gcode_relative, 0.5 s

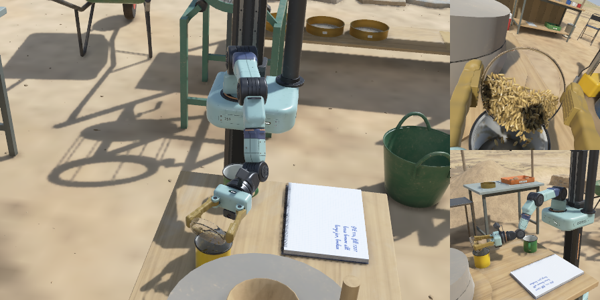R 607 9 132, 94 -34 -10, -34 -94 0, 86. Camera 1607 172 951, -85 -12 -52, -15 99 3

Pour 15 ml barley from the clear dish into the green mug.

G91 G1 X0.0 Y0.0 Z0.0 A0.0 B0.0 C0.0 S80.4
